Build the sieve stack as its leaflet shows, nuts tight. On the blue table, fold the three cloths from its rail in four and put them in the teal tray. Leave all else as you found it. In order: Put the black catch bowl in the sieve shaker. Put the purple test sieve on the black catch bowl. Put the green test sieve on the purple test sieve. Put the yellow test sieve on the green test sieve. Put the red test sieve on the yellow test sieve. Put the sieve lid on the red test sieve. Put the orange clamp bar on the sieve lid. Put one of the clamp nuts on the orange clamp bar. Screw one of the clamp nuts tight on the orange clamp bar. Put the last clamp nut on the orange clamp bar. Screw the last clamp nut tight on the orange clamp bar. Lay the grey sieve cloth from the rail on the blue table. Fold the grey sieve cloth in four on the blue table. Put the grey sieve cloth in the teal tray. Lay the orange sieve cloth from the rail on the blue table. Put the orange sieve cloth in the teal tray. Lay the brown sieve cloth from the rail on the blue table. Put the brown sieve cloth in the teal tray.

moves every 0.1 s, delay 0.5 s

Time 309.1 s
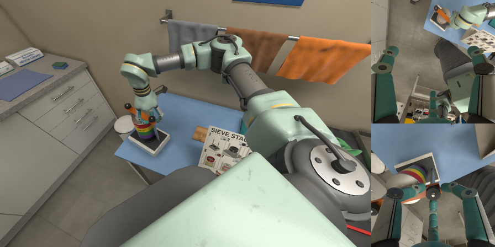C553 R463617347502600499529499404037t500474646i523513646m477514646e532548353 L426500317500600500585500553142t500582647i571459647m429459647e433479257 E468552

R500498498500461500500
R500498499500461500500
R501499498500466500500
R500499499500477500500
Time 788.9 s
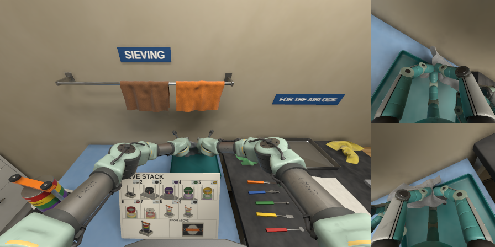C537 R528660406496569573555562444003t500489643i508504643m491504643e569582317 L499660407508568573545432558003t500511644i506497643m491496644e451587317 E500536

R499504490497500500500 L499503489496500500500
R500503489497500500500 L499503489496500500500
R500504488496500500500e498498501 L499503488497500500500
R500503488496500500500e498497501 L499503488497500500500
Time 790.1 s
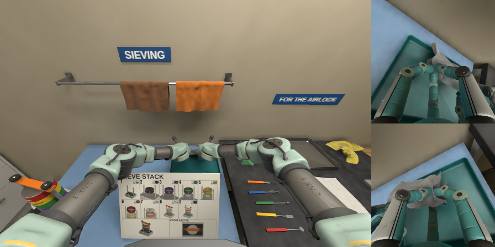C537 R527666397495575566554557438003t500489643i508504643m491504643e572581317 L498666397508575566545438564003t500511644i506497643m491496644e447588317 E500536

hold
hold
hold
hold
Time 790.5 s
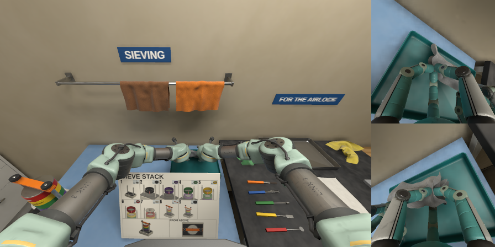C537 R527667395495576564554556437003t500489643i508504643m491504643e573581317 L498667395508576565545440566003t500511644i506497643m491496644e446587317 E500536

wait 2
R500499497499500500500 L500500497499500500500
R500500495497500500500 L500501495498500500500
R500502493496500500500 L500502493496500500500
R499503492495500500500 L500503491495500500500
R499506490493500500500 L499505490493500500500
R500507489491500500500 L499507489492500500500
R500508488490500500500 L499508488491500501500
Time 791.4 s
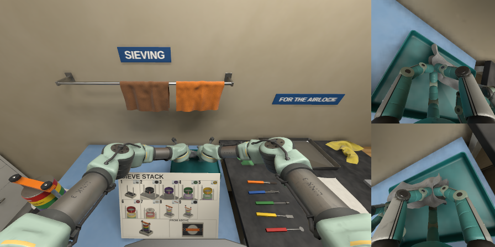C537 R527667394495577564554556437003t500489643i508504643m491504643e573581317 L498667395508577564545440566003t500511644i506497643m491496644e446587317 E500536

R499508487491499500500 L500508487491500501500
R499508487491499500500 L500508487491500500500
R500508487491500500500 L500508486490500500500
R500508486490500500500 L499508486490500500500
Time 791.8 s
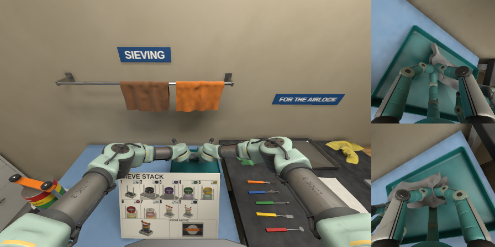C537 R527669392495581558554551433003t500489643i508504643m491504643e572580317 L498669392508581559545445570003t500511644i506497643m491496644e446587317 E500536

R499509486490500500500 L499508487490500500500
R500509486490500500500 L499509487491500500500
R499509487490500500500 L499509487491500500500
R500508487490500500500 L499509487490500500500
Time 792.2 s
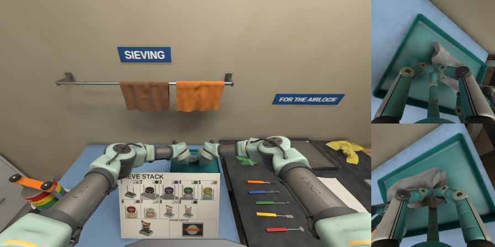C537 R527673388495587549555543428003t500489643i508504643m491504643e571580317 L498673388507587550546453576003t500511644i506497643m491496644e448588317 E500536

R499508487491500500500 L499508487490500500500
R500507488491500500500 L500507488491500500500
R500506489492500500500 L500506488492500500500
R500504491493500500500 L500504490494500500500
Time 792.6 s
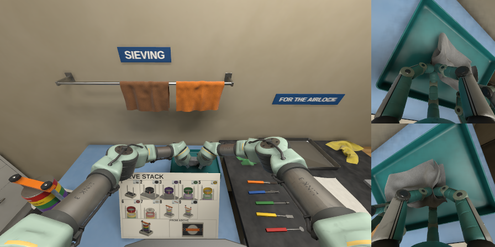C537 R527677383495592538554534424003t500489643i508504643m491504643e569582317 L498677384507592539546462581002t500511644i506497643m491496644e450589316 E500536

R500503492495500500500 L499503491495500500500
R500501493496500500500 L500501493496500500500
R500500494 L500500494497500500500
hold
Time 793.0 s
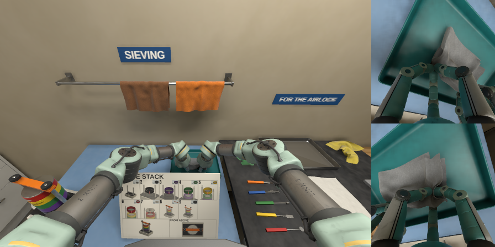C537 R527680379495596527554526420003t500489643i508504643m491504643e567584317 L498680380507596528546472584002t500511644i506497643m491496644e453591315 E500536

R500499497
hold
hold
hold
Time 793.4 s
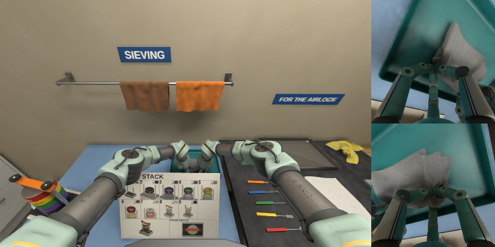C537 R527682377495598521554521419003t500489643i508504643m491504643e566585317 L498682378507597522546477586002t500511644i506497643m491496644e455592315 E500536

R500498497 L498498496
R500498496 Lm517509489
R500498496t500509496i487494492m514493492 L498498496t500488494i486507491
R499497496t500507497i490495494m511494494 L499497496t500492496i491504494m512506493
R500497496t500506498i492496495m510495495 L499497496t500501500i501498500m501500499
Rt500503499i495498498m506497497 L499497496t500507502i509494503m494495502
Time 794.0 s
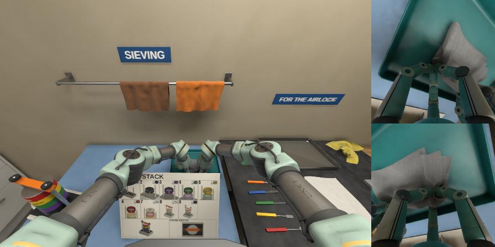C537 R527682377495598521554520419003t500489643i508504643m491504643e566585317 L499682377507597521546478586002t500511644i506497643m491496644e455592315 E500536

R501497496t500496501i503503501m498502501 L499497496t500508502i510493504m492495502
Rt500490503i510506503m491505503 L499497496t500509502i511493503m491494502
R500497497m491505503 Li506496501m495497501
R500497497t500491501i510506502m490506502 L498497496t500505500i505497500m495497500
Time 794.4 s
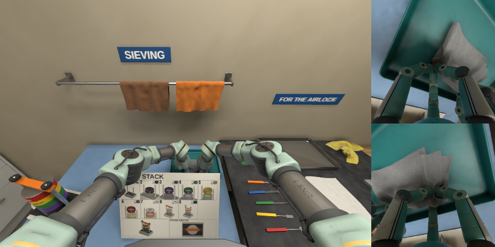C537 R527682376494598521555520419003t500489644i508504643m491505644e567585317 L498682376507597521546478586003t500511645i507497643m491496645e454592315 E500536

Rt500496500i505503501m495503501 L498496497
R500496497t500494500i506503500m494503500 L498496497t500504500i504498500m495497500
Rt500496500i503502500m497502500 L499496497t500504500i504498500
R500496497t500495500i505503500m495503500 L499496497t500505500i505498500m496498500
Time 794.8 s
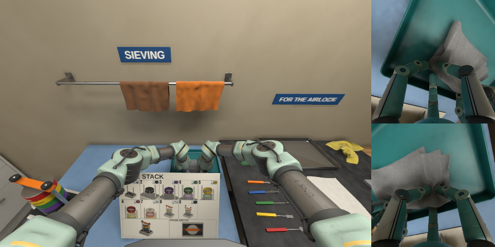C537 R528681375495598521554520419019t500481646i515508646m485508646e568584317 L498682376507597521546478586025t500521647i518490646m482490647e453591315 E500536

L499496497m497498500
R501496497t500495500i505503500m495503500 L498496497t500505500i504497500m496498500
R501496498i503502500 L498496497i503498500m496498500
R501495498t500495500i504503500m495503500 L498495498t500504500i504497500m496498500
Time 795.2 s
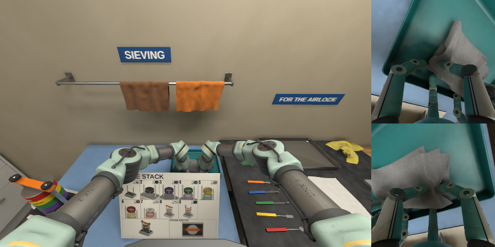C537 R528681375495598521555520419034t500474647i522512646m478512647e568584317 L498681376507597521546478586035t500526647i522487646m478487646e452591316 E500536

R501494498i503502500 L498494498t500503500m496498500
R501492498t500495500i504502500m496502500 L498492498t500504500i504498500m496498500
R501490498i503502500m497502500 L498491497t500504500i503498500m497498500
R501489498t500496500i504502500m496502500e498492503 L498489498t500505500i504498500m496498500
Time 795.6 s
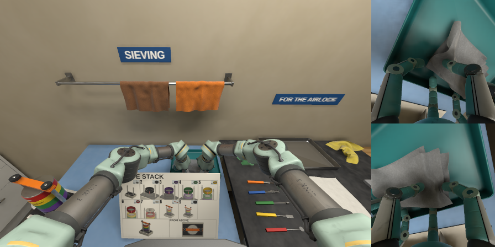C537 R528680375495598521555520419045t500469647i527515647m474515647e569583317 L498680375507597521546478586046t500531647i527485646m474485647e451590316 E500536

R502487498t500497500i504502500m497502500e500492503 L497487498m497498500
R502485498t500496500i504502500m496502500e502491502 L497485498t500504500i504498500m496497500
R502484498e504493501 L497484498m497498500
R502482499i502501500e502489502 L497483498
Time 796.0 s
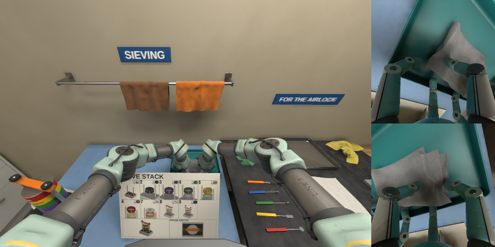C537 R528678375494598521554520419055t500464647i531518647m469518647e570581317 L497679375507597521546478586055t500536647i531482647m469482647e449589317 E500536

R503481499t500499500e503489502 L496480499
R504478499 L495478500
R505475499 L495475500e495482505
R505472500 L494471500
